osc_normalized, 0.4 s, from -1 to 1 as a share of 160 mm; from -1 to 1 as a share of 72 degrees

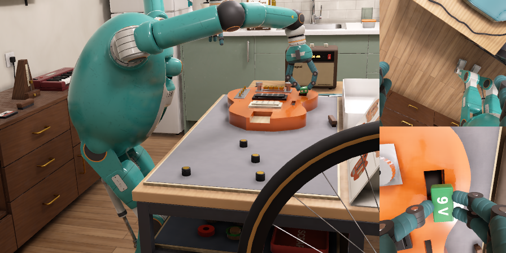R 634 -46 945, 16 -8 -98, 97 -15 17, 21, tips 0 -19 145, 12 19 146, -12 19 146. L 289 452 1054, 0 0 -100, 34 -94 0, 126, tips 0 75 145, 12 -74 147, -12 -74 147. Base. Camera 468 -1771 1324, -14 95 -29, 99 13 -4

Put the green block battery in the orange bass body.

[-0.011, 0.046, -0.019, -0.015, 0.007, 0.000, 0.90, 0.000, 0.000, 0.000, 0.000, 0.000, 0.000, 0.000, 0.000, 0.000, 0.000, 0.000, 0.000, 0.000, 0.000, 0.000, -1.00, 0.000, 0.000, 0.000, 0.000, 0.000, 0.000, 0.000, 0.000, 0.000, 0.000, 0.000, 0.000]
